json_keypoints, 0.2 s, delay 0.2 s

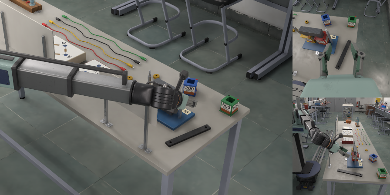R 630 -666 194, 81 18 -56, 21 -98 0, 57. Base. Camera -550 -1511 1260, 60 53 -59, 68 -73 4
{"arm": {"points": [532.8, -687.2, 260.3, 622.1, -628.6, 193.6, 638.5, -703.4, 193.6]}, "base": [0.0, 0.0, 0.000]}

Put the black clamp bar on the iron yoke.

{"arm": {"points": [533.0, -686.7, 144.1, 622.0, -628.3, 76.9, 638.3, -703.2, 77.0]}}
